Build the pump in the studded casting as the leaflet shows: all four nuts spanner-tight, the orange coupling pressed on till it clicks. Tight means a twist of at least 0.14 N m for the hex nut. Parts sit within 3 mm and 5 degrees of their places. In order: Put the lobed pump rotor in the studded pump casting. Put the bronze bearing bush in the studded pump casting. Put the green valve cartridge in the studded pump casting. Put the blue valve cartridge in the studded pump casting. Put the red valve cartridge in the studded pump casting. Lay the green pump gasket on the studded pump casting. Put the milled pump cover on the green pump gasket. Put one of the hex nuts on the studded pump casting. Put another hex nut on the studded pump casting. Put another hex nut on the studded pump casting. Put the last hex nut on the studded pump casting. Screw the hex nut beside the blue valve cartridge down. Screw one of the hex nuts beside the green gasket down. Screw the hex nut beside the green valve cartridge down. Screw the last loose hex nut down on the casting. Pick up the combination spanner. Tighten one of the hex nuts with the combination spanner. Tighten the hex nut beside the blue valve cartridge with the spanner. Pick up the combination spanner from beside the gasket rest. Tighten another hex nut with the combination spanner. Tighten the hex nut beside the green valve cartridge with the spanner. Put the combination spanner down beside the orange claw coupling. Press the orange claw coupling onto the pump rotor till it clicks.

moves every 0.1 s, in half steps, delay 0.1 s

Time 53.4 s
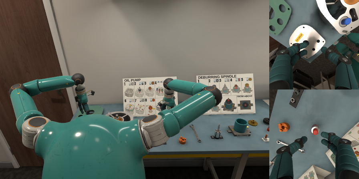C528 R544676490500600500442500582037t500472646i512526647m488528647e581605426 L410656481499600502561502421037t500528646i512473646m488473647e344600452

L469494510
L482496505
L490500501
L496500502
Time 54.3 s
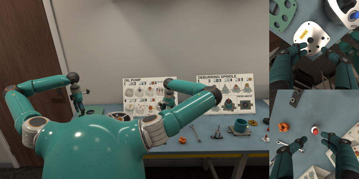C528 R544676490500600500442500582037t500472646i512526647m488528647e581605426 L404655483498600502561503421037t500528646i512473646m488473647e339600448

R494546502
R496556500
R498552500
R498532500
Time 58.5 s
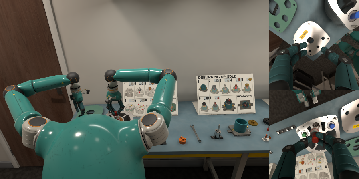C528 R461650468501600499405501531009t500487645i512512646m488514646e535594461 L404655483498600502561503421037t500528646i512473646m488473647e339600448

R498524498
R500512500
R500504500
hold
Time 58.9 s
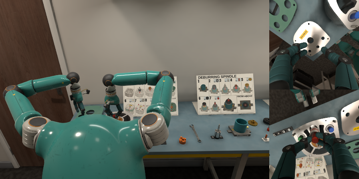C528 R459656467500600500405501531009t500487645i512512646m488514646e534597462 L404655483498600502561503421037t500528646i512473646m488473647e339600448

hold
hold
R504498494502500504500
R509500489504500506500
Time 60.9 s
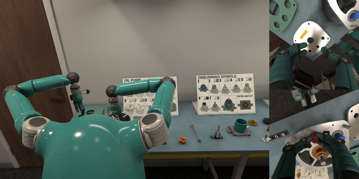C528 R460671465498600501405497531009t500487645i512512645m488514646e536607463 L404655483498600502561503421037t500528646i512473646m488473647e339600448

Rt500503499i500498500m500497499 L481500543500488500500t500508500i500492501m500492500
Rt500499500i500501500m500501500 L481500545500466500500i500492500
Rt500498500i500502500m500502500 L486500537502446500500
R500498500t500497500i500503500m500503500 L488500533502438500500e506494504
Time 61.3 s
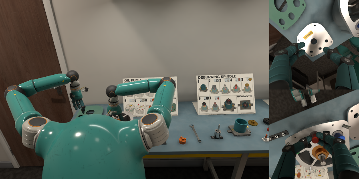C528 R460671465498600501405497531012t500485645i512513646m488515647e536607463 L401655491498600501574502433051t500535646i512467647m488467647e340601449

R500494500t500496500i500505500m500504500 L486500533502436500500e506492504
R500468500t500489500i500513500m500512499e500474498 L486498533502436500500
R500444502500496500500t500489501m500510500 L486498531500436500500
R497434512502474500500i500509501m500507500 L486498531500436498500
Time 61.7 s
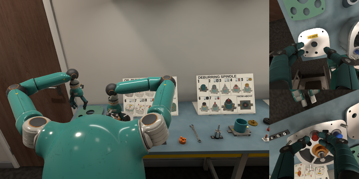C528 R460666466498600501405497531027t500478645i512521646m488522646e536604463 L398655498497600501597503475053t500536646i512465646m488465647e341600450

R495442524500452498500 L488500531502436498500
R489458541500442498500 L488502533502436500500
R485474555500436500500 L486500533500436500500
R484488561500434500500 L486500533500438500500
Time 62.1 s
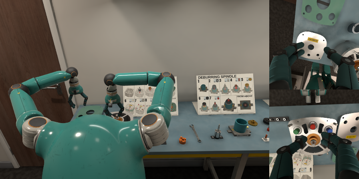C528 R459655472497600501400497495037t500472646i512527647m488527646e535599462 L395655505498600501597502524053t500536646i512465646m488465647e343600452

R484494561502436498500 L486500533502438498500
R484498563502436498500 L486500531502436498500
R484500563502434498500e467504508 L486500531500436498500
R484502563502434498500e463504508 L486500533500436500500
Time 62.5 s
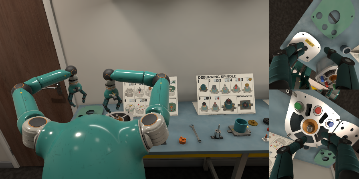C528 R455654486497600500414498449037t500472646i512527647m488527646e529602464 L392655512499600500575501566053t500536646i512465646m488465647e345601454

R484500563502436498500e461506508 L488500531500436500500
R484502563500436500500e458508505 L488500531502436498500
R484502563500434500500 L486500533502440498500
R484500561502434498500 L484498537500454498500
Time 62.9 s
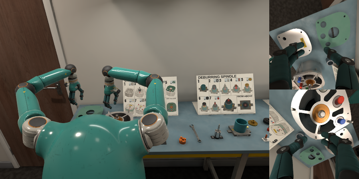C528 R452654500498600499448498414037t500472646i512527647m488527646e520603466 L389655520500600500535500594053t500536646i512465646m488465647e349601456

R484502561502434498500 L484502537500470500500
R484500563502436498500 L489500523500486500500
R484500563502438498500 L496500508
R484500559502458498500 L500500500
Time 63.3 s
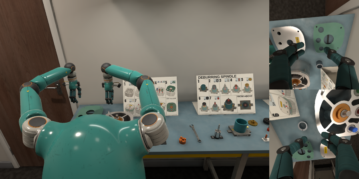C528 R448655514499600499494499400037t500472646i512527647m488527646e507604466 L386655526500600500516500599053t500536646i512465646m488465647e353602459

R485500553502480500500
R490500535502492500500
R497500516
hold
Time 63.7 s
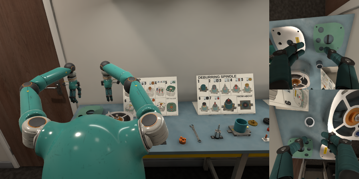C528 R445655523500600499510499400038t500472646i512527647m488527646e490605464 L386655526500600500516500599053t500536646i512465646m488465647e353602459

hold
hold
B502503500
B508509500
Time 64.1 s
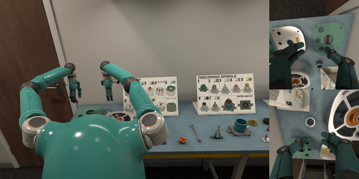C528 R445655523500600500510500400038t500472646i512527647m488527646e490605464 L386655526500600500517500599053t500536646i512465646m488465647e353602459

B515518500
L496504506500500500500 B520525500
B524529500
B525530500
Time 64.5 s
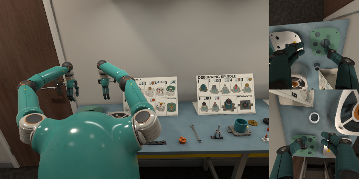C528 R437655531500600500509500400038t500472646i512527647m488527646e483605469 L378655533500600500517500599053t500536646i512465646m488465647e346602465

B522527501
B518522501
B512515500
B506507500
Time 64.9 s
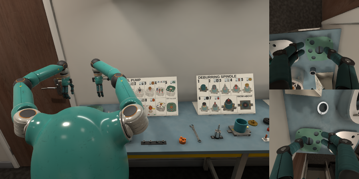C528 R426655541500600500510500400038t500472646i512527647m488527646e471605480 L366655543500600500516500599053t500536646i512465646m488465647e334602475

hold
hold
hold
hold
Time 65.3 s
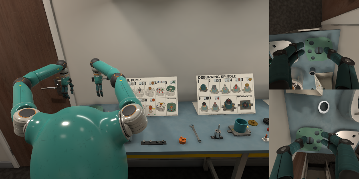C528 R426655541500600500510500400038t500472646i512527647m488527646e469604481 L366655543500600500516500599053t500536646i512465646m488465647e333602476

hold
hold
hold
R500532500t500498500i500502500m500502500 L500530500
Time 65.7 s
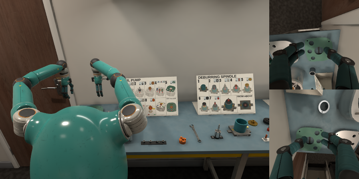C528 R425655541500600500510500400038t500472646i512527647m488527646e470605481 L366655543500600500516500599053t500536646i512465646m488465647e333602476

R500566500t500492500i500508500m500508500 L500566500
R502594502 L500594500
R502596502 L500598502
R502594498 L500594500
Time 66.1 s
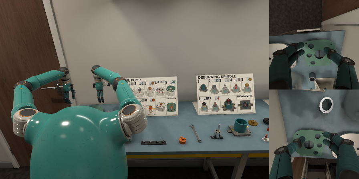C528 R426670541500600500509500400050t500466646i512533647m488533646e472611482 L366670543500600500516500599053t500536646i512465646m488465647e332607477

R502582500 L500582498
R502562500 L502560500
R500544500 L500544500
R500526500 L500526500
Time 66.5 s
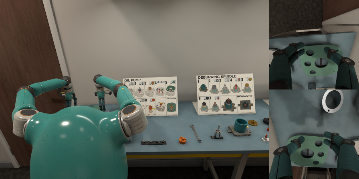C528 R426686541500600500510500400053t500465646i512535647m488534646e472622482 L366686543500600500516500599053t500536646i512465646m488465647e332616478

R500514500 L500514498
R500506500 L500506500
R500502500
hold
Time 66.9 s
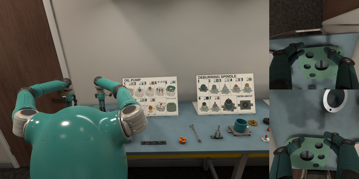C528 R426689541499600500509500400053t500465646i512535647m488534646e471624482 L366689543500600500517500599053t500536646i512465646m488465647e333618478

hold
R500494500502500498500 L500494500
Re519496515 Le492498504
R500498502500500500500e529504524 Le486506505
R500506500e530514526 L500506498e482516507
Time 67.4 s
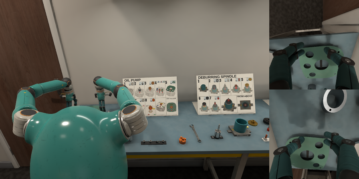C528 R426688541500600501510501400053t500465646i512535647m488534646e473623483 L366688543500600500516500599053t500536646i512465646m488465647e332617478

R500498502e525510520 L500496502e486510505
Re511506511 Le494504504
L500498500
hold
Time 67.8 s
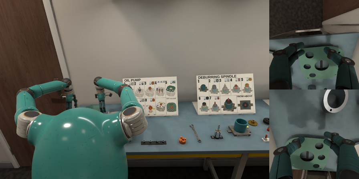C528 R426689541500600500510500400053t500465646i512535647m488534646e478626487 L366689543500600500517500599053t500536646i512465646m488465647e329620479

R500502500
hold
hold
R498506500 L500506500
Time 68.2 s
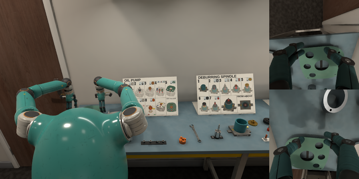C528 R426689541500600500510500400053t500465646i512535647m488534646e478626487 L366689543500600500516500599053t500536646i512465646m488465647e329620479

R498514500 L500514500
R496524500 L498524502
R496532500498498500500 L498532504
R496534500 L500538502
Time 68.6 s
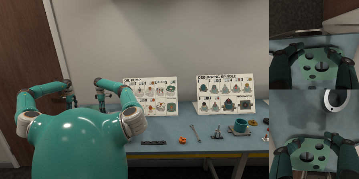C528 R425692541500600500510500400053t500465646i512535647m488534646e477627487 L366692543500600500516500599053t500536646i512465646m488465647e330621479

R498536500 L500538502
R500532500 L498532500
R500526500 L500524500
R494514500 L506516500
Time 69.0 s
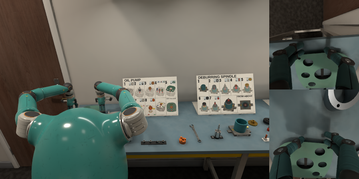C528 R425699541500600499510499401053t500465646i512535647m488534646e474631486 L366699544500600500517500599053t500536646i512465646m488465647e331625480

R488506499 L512508499
R486500501 L514502499
R486500501t500499500 L514500499
R484500499 L516500499
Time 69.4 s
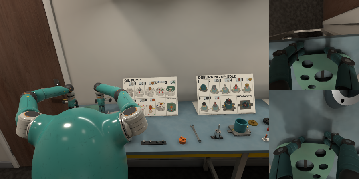C528 R424701541500600499510499400053t500465646i512535647m488535646e471632485 L367701543499600500516500599053t500536646i512465646m488465647e332626480

R482498497 L516498499
R482496497t500498500 L518498499
R482494497t500497500 L518494499
R482492495 L518492499t500502499
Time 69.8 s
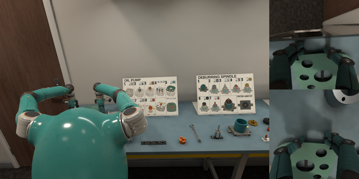C528 R423701542501600499509499400052t500466645i512535647m488535646e469632484 L367701544499600500515500599053t500535646i512465646m488465647e332626480

R482490495t500496500 L518490499
R484488495 L518490499
R484486495t500496500 L518488499t500503500
R484478497t500496500 L518478499m500498499
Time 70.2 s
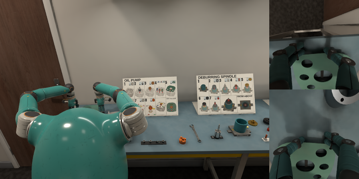C528 R423700541501600499510499400053t500465645i512535647m488536647e470632485 L367700544499600500515500599052t500535645i512465646m488466647e332626480

R484466497 L518464499t500503501
R484446495t500496500 L518446499m500497500
R484428495 L518428499
R482412497 L518412499
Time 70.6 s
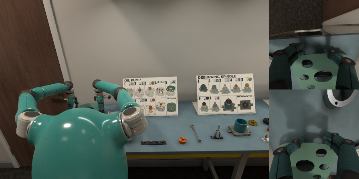C528 R423693542501600499510499400053t500465645i512535647m488535646e471628485 L367694543499600500515500599053t500536645i512465646m488466646e331622480

R482404495t500496501e498442502 L518402499
R484398495 L520398499m500497500
R484396495t500496501m500499501 L520396499
R497408482 L533408484
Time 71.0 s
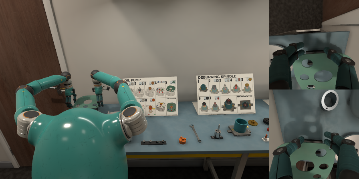C528 R423674542501600500510499400054t500464645i512535647m488535646e472617486 L367674544499600500515500599053t500536645i512465646m488466646e330614479

R516430461 L552428463t500503500
R535456444m500499500 L573454446m500498501e500470494
R548478433 L584476433
R553494425m500499499 L589492427t500504501
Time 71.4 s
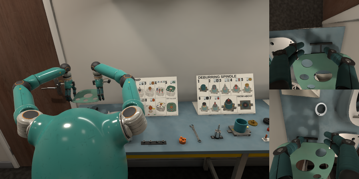C528 R430658535502600500510500400054t500464646i512535647m488535647e486610488 L374659537499600500515500599053t500536645i512465646m488465646e330606478

R553498425e601500490 L591496425
R553496425e593496484 L591496425
R553496425e585498479 L591496425498504496500
R553496425 L591496425
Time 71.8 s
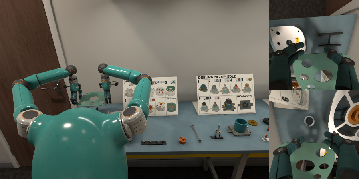C528 R445658520502600500510500400054t500464646i512535647m488535647e510610486 L389658522498600501515500599054t500536646i512465646m488465647e330604478

R552496427 L591494425t500503500
R552496427 L591494425
R552496427t500497500m500498499 L591496423m500499500
R552498427 L591496423
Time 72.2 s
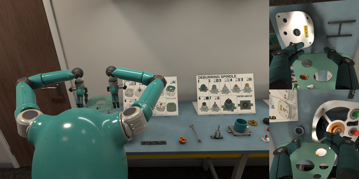C528 R460658504502600500510500400054t500464646i512535647m488535647e529610479 L404658507498600500515500599054t500536646i512465646m488464647e335603481

R552498427 L591496423
R552496427e567486444 L591496425t500504499
R552496427 L591494425
R548504433 L586502429m500500499e577488521
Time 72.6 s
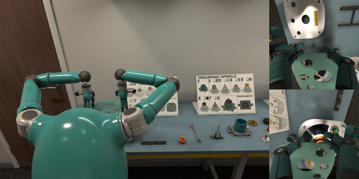C528 R476658489502600500510500400054t500464646i512535647m488536646e545609467 L419658491498600500515500599054t500536646i512465646m488464647e346601485

R540518442m500497500 L578514439e573492516
R520528459t500496500 L559526455
R499534482 L537532478
R486532495 L524530493t500504501
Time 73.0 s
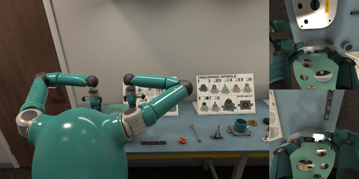C528 R488661477502600500510500400054t500464645i512535647m488536646e557608453 L431662479498600500515500599054t500536645i512465646m488465646e359600488

R482520501500498506500m500496500 L520516499
R482508501 L520506497m500500501
hold
hold
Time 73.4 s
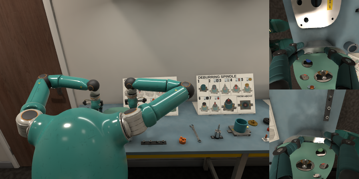C528 R488666476501600499510499400054t500464645i512535647m488535647e558610452 L432667478498600500515500599054t500536645i512465646m488465646e359603489

hold
R480502501500500504500 L520496503498504496500
R480504501498502506500 L520498507498506498500
R480506503m500496499 L520500505
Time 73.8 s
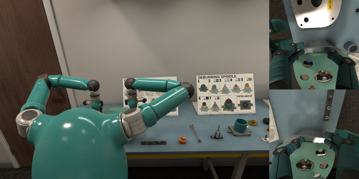C528 R488667476502600499509499400054t500464645i512535647m488535647e558610452 L432667479498600499515501599054t500537646i512465646m488465647e360603489

R482506501 L520502501500504496500
R482506501t500497500 L520502497
R482504501 L520502497
R482504501 L520502497t500503500
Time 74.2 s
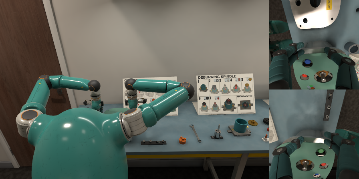C528 R488668476501600498508498400054t500463645i512535647m488535647e558611452 L432669480497600498517502599054t500537646i512465646m488465647e360604490

R482506501 L520502497m500499499
R482506501t500498501 L520502497
R482506501 L520504499
R482504501 L520502499
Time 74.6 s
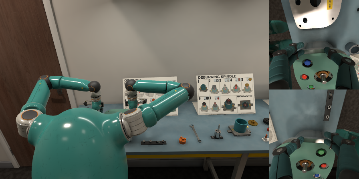C528 R488670476501600498508498400054t500463645i512535647m488535647e558612452 L432670480497600498517502599054t500536645i512465646m488465646e360605490

L520500497t500503500
R480500499
hold
hold
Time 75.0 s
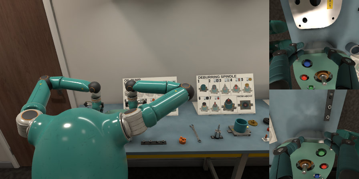C528 R488671476501600498508498400054t500464646i512535647m488535647e558612452 L432671480497600498517502599054t500536645i512465646m488465646e360606490

R482498501t500498500 Lm500500501
Rt500495500i500502500m500498500 L520496499t500505501i500498500m500498501
R482506501 L520502499
R482512501 L520510497t500506500m500497500
R480514501m500499500 L520512497
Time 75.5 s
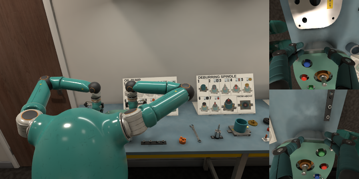C528 R488672476501600498508498400055t500463646i512536647m488535647e558613452 L432672480497600498517502599055t500537646i512464646m488464647e360606490

R480514501t500495500 L518512499
R482512501t500495499 L520508499
R482510499t500494499m500499499 L518506497t500506500m500496500
R490508499t500494500 L510504499
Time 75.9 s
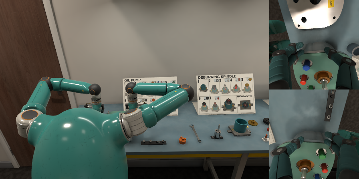C528 R488674476501600498508498400056t500463645i512536647m488536647e558614453 L432675480497600499517502599056t500537645i512463646m488464646e360608490

R500504500m500501500 L502500498
R508498500 L492496500
R514490499 L486488501m500497501
R512470499t500499500 L490470501t500501500m500500501
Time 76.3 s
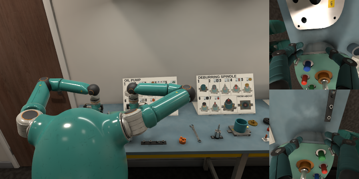C528 R489674476499600498509498400061t500458645i512536647m488536646e560614451 L430674479499600499517501598062t500542645i512463646m488461647e358608490

R502452500t500503500m500501500 L490456499t500497500m500502500
R486444501t500504500 L468468500t500496500
R470448500500502500500 L440490500
R450462501500520500500e467484544 L414502499
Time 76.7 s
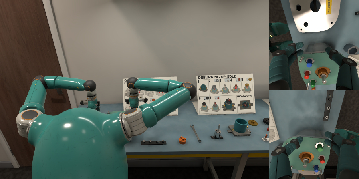C528 R488664476499600499509499400059t500460645i512536647m488537646e559610450 L425668479499600499518501598059t500540645i512463646m488462647e353604488

R436478500500540500500 L400502498
R436488498498554500500 L394502498
R444492499498562500500 L394500498500498500500e394490431
R448494501500568500500 L394502498
